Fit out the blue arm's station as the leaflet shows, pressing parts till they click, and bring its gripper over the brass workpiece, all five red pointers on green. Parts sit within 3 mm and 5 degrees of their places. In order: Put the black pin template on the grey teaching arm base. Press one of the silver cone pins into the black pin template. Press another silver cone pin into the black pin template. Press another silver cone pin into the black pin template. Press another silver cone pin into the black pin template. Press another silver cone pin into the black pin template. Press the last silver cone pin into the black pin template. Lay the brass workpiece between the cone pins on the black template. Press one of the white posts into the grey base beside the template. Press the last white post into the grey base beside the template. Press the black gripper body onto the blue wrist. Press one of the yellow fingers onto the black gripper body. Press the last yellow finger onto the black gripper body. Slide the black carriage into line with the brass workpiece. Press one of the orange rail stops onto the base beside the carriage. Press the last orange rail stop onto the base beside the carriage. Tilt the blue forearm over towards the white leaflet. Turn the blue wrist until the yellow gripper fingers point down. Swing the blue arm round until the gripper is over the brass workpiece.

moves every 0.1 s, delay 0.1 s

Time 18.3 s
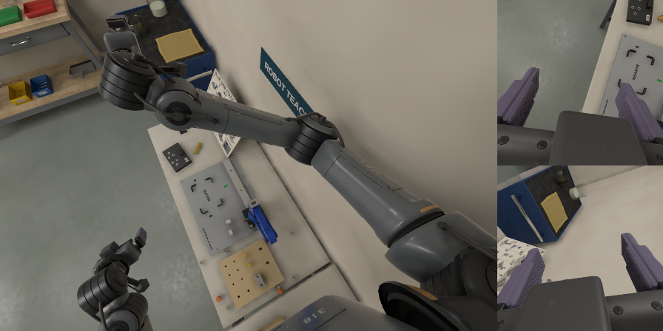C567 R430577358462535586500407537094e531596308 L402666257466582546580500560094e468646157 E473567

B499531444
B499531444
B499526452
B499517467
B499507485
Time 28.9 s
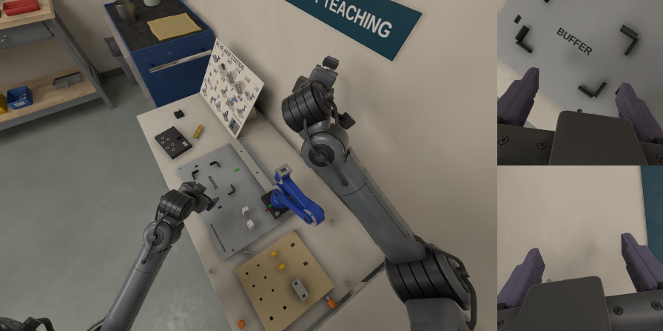C558 R545579364539535585528407524094e575599254 L457670327512583554583522449094e415651221 E522558

L504496538501534530500
L497492541501535532500
L489487544500534534500e491486555
L481483545499532536500e489481554
L474479544497529536500e490477552
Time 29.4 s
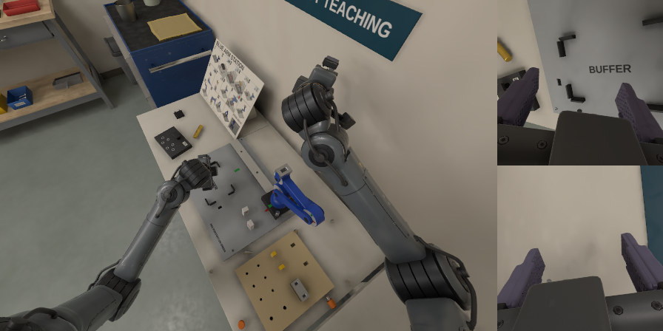C558 R545579365539534585528407524094e575599254 L458666350495585552505552415094e412648251 E522558

L468473544496525534500e490475548
L465471540495521532500
L464470535494517530500
L466470529493513526500
L470473524494510521500
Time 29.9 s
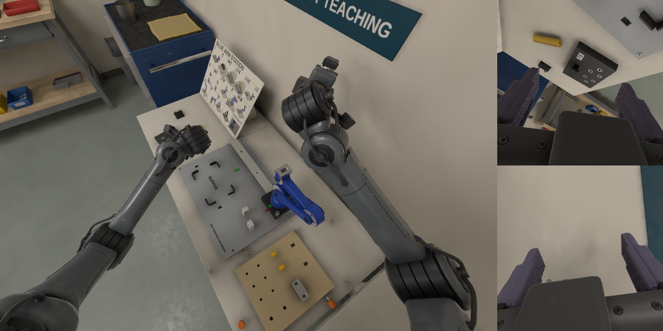C558 R545579365539535585529407524094e575599254 L441652373466578553439526425094e407634276 E522558

L475478518495507516500
L481484511496505512500
L489491505498503507500
L496496502
hold
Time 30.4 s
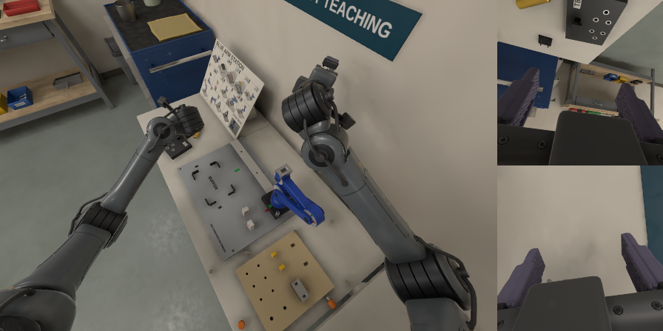C558 R545579365539535585529407524094e575599254 L429641381452571552426500432094e404626285 E522558

hold
hold
L500501500500500500460
L500501500500500500460
L500500500500500500460
L500500500500500500460
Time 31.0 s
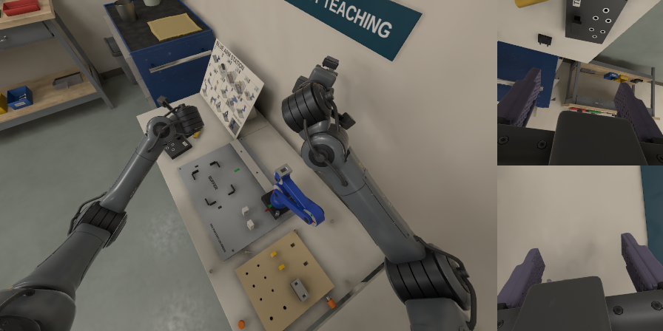C558 R545579365539535585529407524094e575599254 L429641382452570552426500432083e404625285 E522558

L500500500500500500464
hold
hold
hold
L497508505
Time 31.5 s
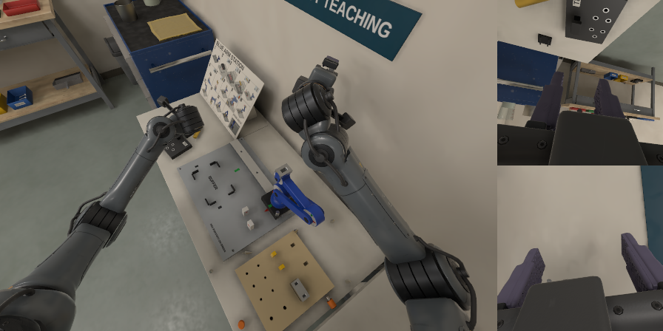C558 R545579365539535585529407524094e575599254 L429641382452570552426500432040e404625285 E522558

L492524513
L488534519500499499500
L487536522
L487537522
L486537522e499490508
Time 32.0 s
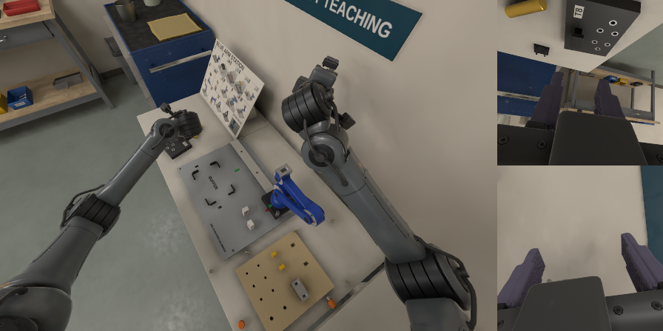C558 R545579365539535585529407524094e575599254 L424656390452571551427500432040e401621288 E522558

L487537521
L488537521500501500500
L490528517
L495513508
hold
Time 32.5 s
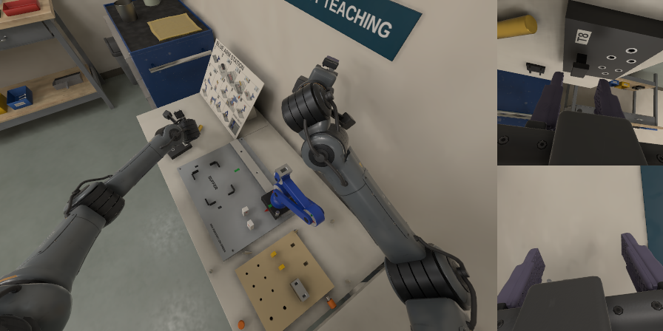C558 R545579365539534585528407524094e575599254 L417674400452571551427500432040e404616293 E522558

hold
hold
L494510509
L487520516500501500500
L487518515
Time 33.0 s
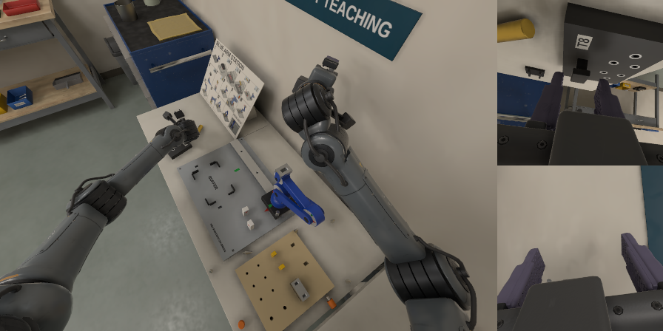C558 R545579365539535585529407524094e575599254 L415677403452571552427500432040e405615294 E522558

L491513510
L495507505
hold
hold
hold
L500501500500500500460
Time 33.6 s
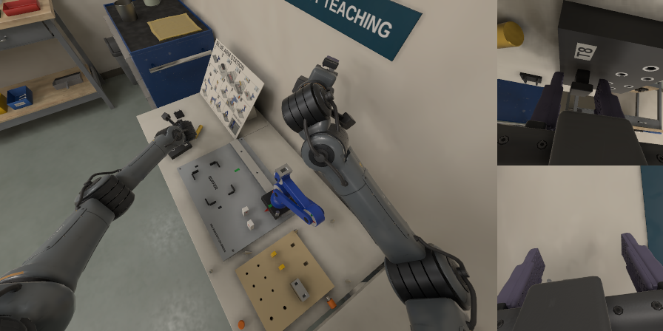C558 R545579365539535585529407524094e575599254 L412682407453571552426500433040e411613297 E522558

hold
hold
hold
hold
L500500500
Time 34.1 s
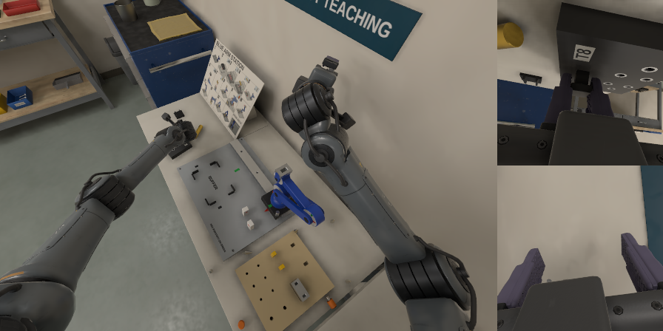C558 R545579365539535585529407524094e575599254 L412682407453571552426500433022e411613297 E522558

L500495500
L500485500
L505475496500501500500
L512469488500502500500
L521470479500503500500
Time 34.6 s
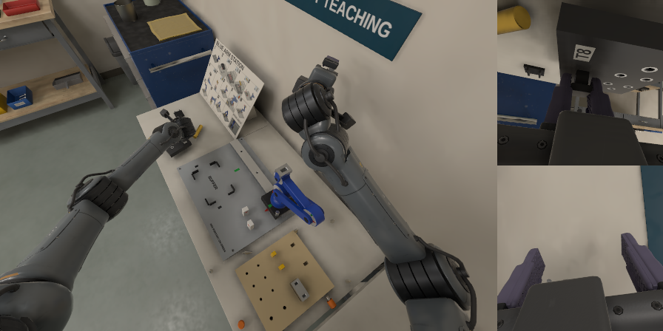C558 R545579365539535585529407524094e575599254 L413675405453571553425500434022e407613296 E522558

L528476471500503500500
L532482468500503500500
L534487467500503501500
L534491466500503501500
L534493465500503500500
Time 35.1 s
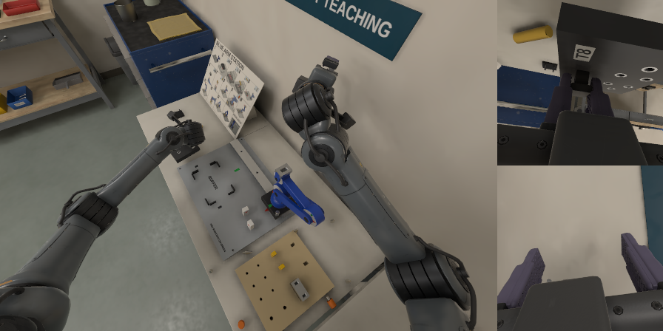C558 R545579365539535585529407525094e575599254 L429664388456571555421500438022e400620288 E522558

L534495465500503500500
L535496465500503500500
L536498466500502500500
L536501466500503500500
L535503465500503500500
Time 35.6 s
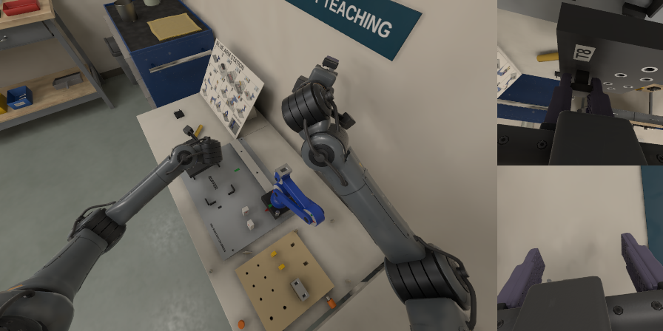C558 R545579365539535585529407525094e575599254 L448662369460571558418501442022e402628281 E522558

L534506465499503501500
L532512468499503501500
L529520472500503500500
L520523481
L508521491500501500500
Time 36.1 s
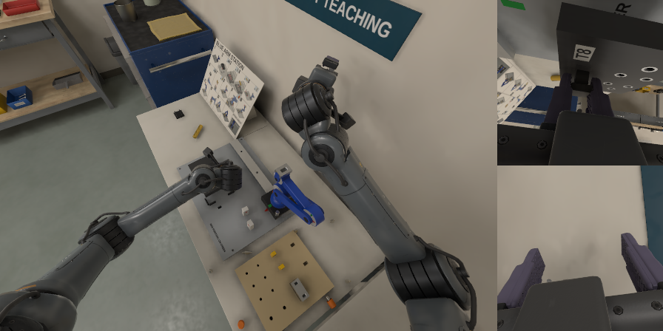C558 R545579365539535585528407524094e575599254 L465669352463571560415500447022e407633278 E522558

L501514499
hold
hold
hold
L501502498500500501500
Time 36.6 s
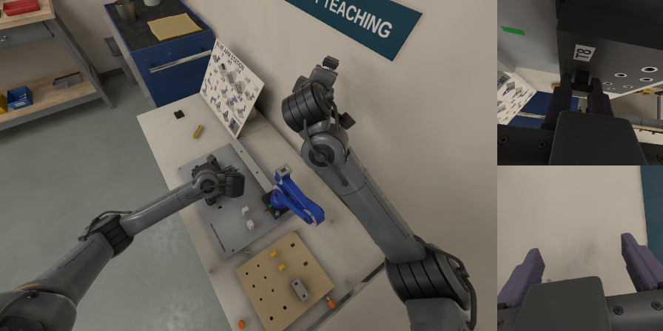C558 R545579365539535585528407524094e575599254 L466674351463571560415501447022e407632279 E522558

L501505498
L500505499
L500504500
L500503500
L500503500
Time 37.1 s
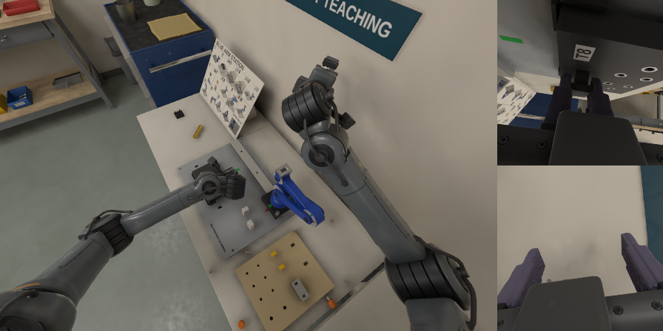C558 R545579365539535585529407524094e575599254 L466677350463571560415500447022e407632279 E522558

L500503500
L500502500
L500502500
L500502500
L500501500
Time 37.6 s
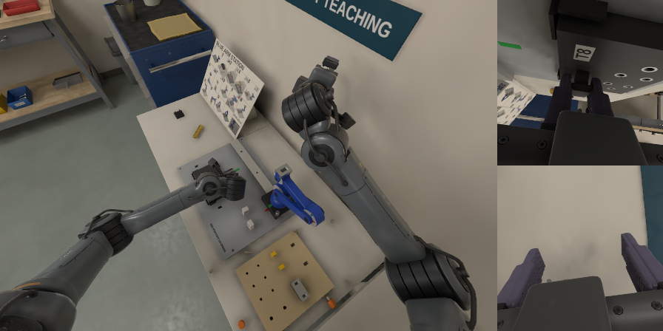C558 R545579365539535585529407524094e575599254 L466679350463571560415500447022e407631280 E522558

hold
hold
L500501500500500500510
L500501500500500500509
hold
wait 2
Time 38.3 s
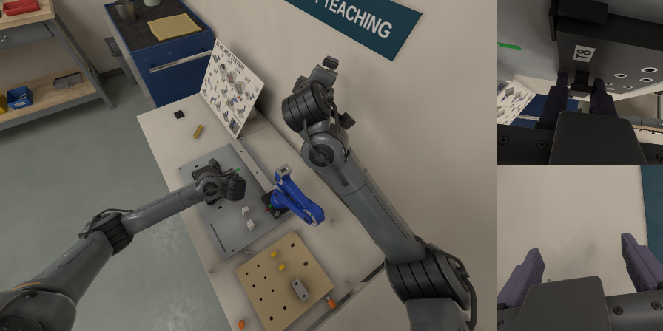C558 R545579365539535585529407524094e575599254 L466679350463571560415500447032e407631280 E522558

hold
L503495495
L508485487
L505483481500497497500e497507489
L495489479501492491500e488508483
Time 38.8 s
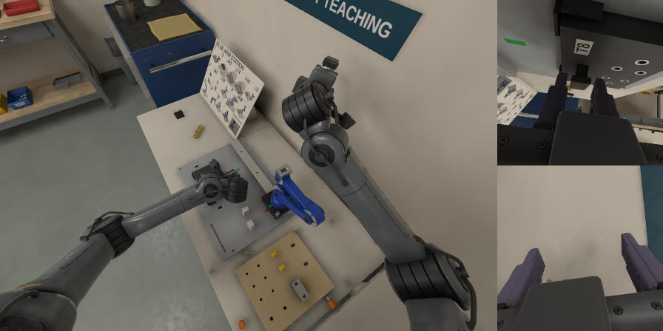C558 R545579365539535585528407524094e575599254 L468675347463571560415501447031e407633278 E522558

L486494479501488488500
L484497478501487487500
L486498478501487487500
L486499477501486488500
L486500477501486488500
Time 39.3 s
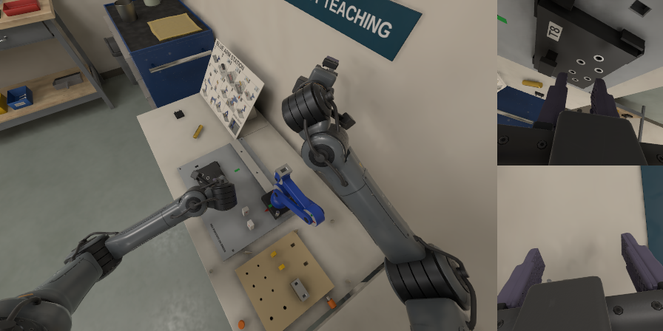C558 R545579365539535585529407524094e575599254 L461672335468578553432520430031e400638266 E522558

L487501477501486488500
L488502476500485489500
L488502476500485489500
L488503476500485489500
L488504476500485489500
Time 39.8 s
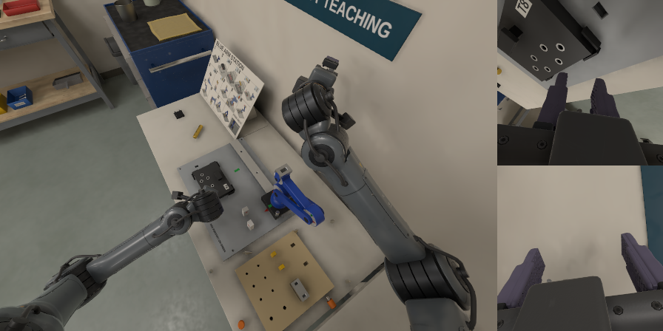C558 R545579365539535585529407524094e575599254 L454673321472585545460533415031e393641253 E522558

L489505476499485490500
L489506476499485490500
L490506476499484490500
L490506476499484491500
L490507476499484491500
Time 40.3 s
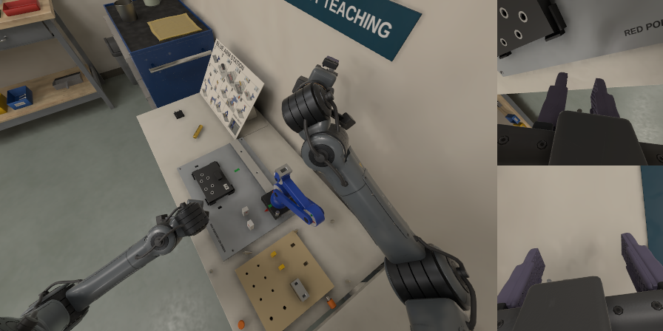C558 R545579365539535585529407524094e575599254 L448676308478590537494536407031e387641239 E522558

L490508476498484491500
L490508476498484491500
L491508476498483492500
L491509476498483492500e493494476
L491510476498483492500
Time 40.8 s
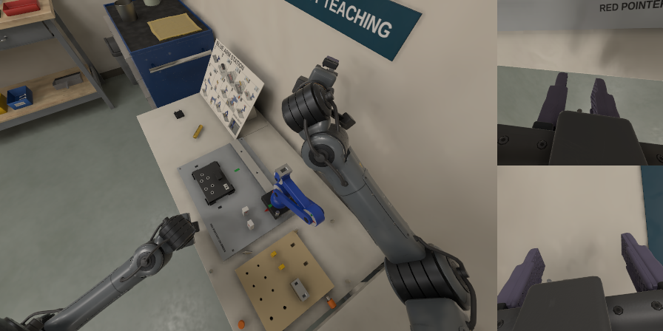C558 R545579365539535585529407525094e575599254 L443680295483595527529531409031e383639223 E522558

L491511476497484493500
L492511476497484493500
L492512477497483494500
L492513478497482494500
L492513478497482494500
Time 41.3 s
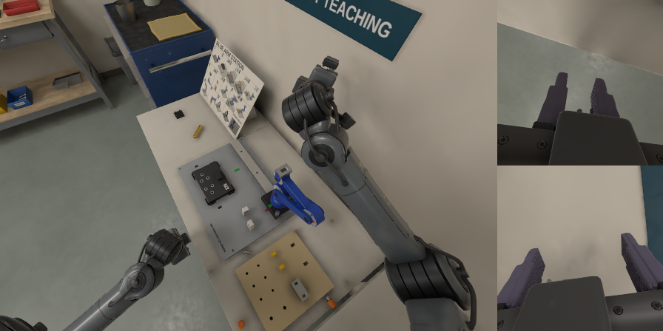C558 R545579365539535585529407524094e575599254 L438686282489598518560521423031e383636207 E522558

L493514478497483494500
L493516478496483495500
L494517479496483495500
L495518482496483496500
L495520483495482496500
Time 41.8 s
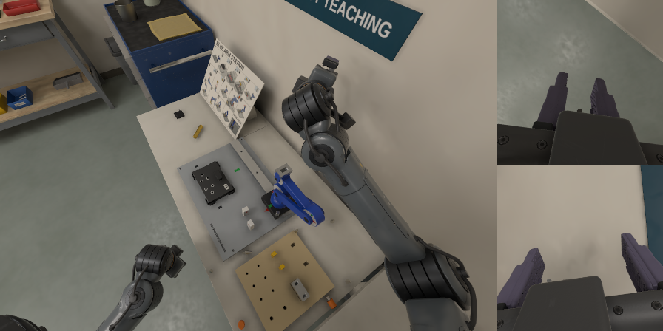C558 R545579365539535585529407524094e575599254 L434695270496600508584508446031e396635187 E522558

L495521487496483496500
L498522490496484497500
L500517494496488498500
L499508498498494499500
hold
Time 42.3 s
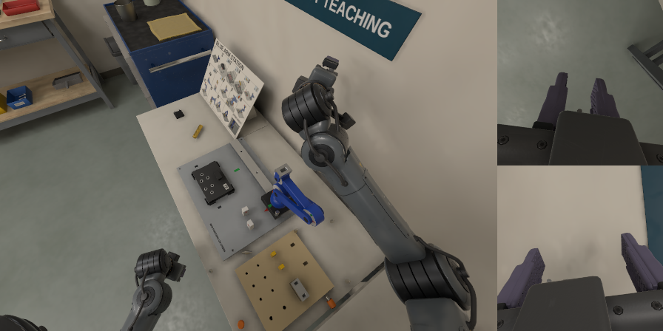C558 R545579365539535585528407524094e575599254 L433705264501600500596499471031e418636178 E522558

L499500500
hold
R498502500
R490510498500498501500
R475524493499496502500
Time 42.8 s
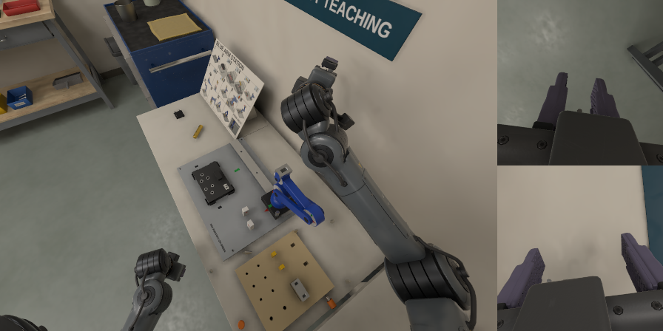C558 R544580364539535585529407524094e575599254 L433705264501600500596499471031e419636178 E522558

R457541485497494503500e496515495
R442557476496491505500e496520492
R430571464495489508500e494526488
R420581449493487510500e491530485
R415585433490486511500e490532483
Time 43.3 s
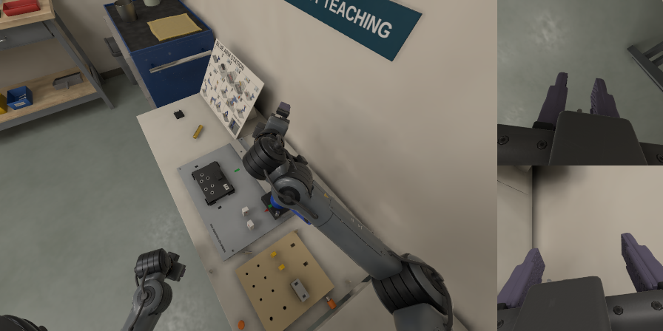C558 R514609351521543588533412535094e572608250 L433705264501600500596499471031e419636178 E522558

R416585418488486513500e489533480
R422579406486486514500e489533478
R430570398485487514500e488532477
R441557399485489513500e489529476
R453543407485491512500e490526477
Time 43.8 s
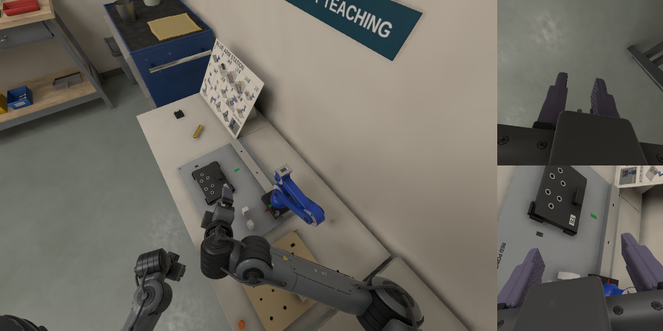C558 R473651303488564576540433562094e567624241 L433705264501600500596499471031e419636178 E522558

R465530421487492510500e491521480
R477519442490494507500e494516484
R488511466494497504500e496511488
R495505486497499502500e498506493
Re499504496
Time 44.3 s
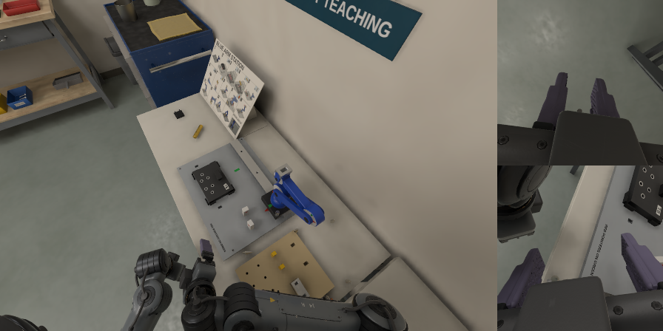C558 R459663270471573562541451577094e564632233 L433705264501600500596499471031e419636178 E522558

hold
hold
hold
hold
R500499500 L500499500
R500495500e500495500 L500495500e498495501
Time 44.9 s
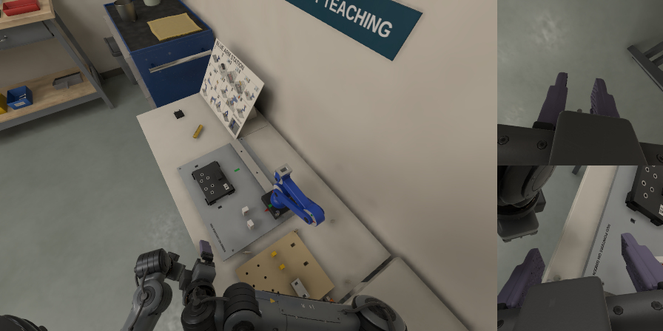C558 R459663270471573562541451577094e563633232 L433705264501600500596499471031e419636178 E522558

R500489500e500488500 L500489500e499488501
R500484500e500482500 L500484501e500482500
R500479500e499482499 L500480500e498480500
R500475500e498484495 L500475500e493479500
R500477500e499483496 L500476500e495479500
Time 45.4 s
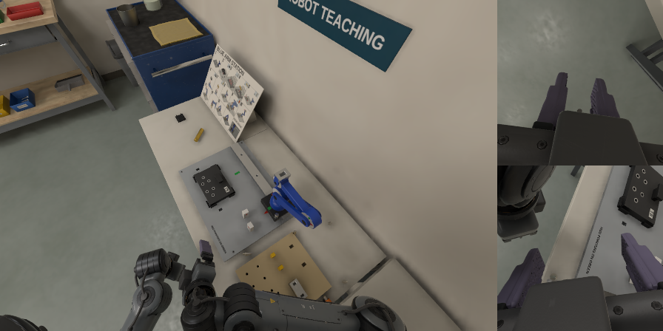C558 R459662270471573562541451577094e563635232 L433704264501600500596499471031e418637178 E522558

R500479500e499482498 L499478500e498480500
R500480501e500480501 L501481500e501480500
R500480500e500479501 L501481501e501480500
R500480500e500479500 L500480500e500480500
R500481501e500479501 L499481500e501480500
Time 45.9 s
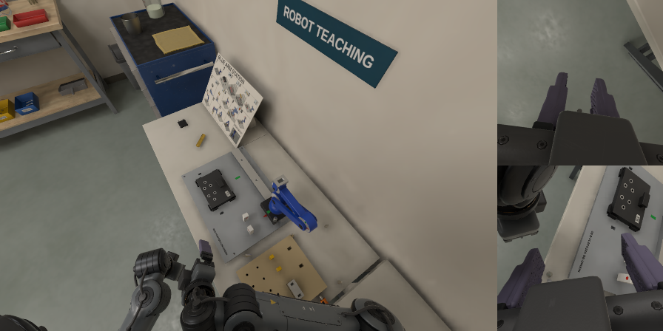C558 R459662270471573562541451577094e563636231 L433703264500600500596499471031e417637178 E522558

R500481500e500480500 L500481500e500480500
R500480500e500480500 L500480500e499480500
R500480500e500481499 L500480500e499480500
R500480500e500480500 L500480500e500480500
R500481500e500479501 L500481500e501480500
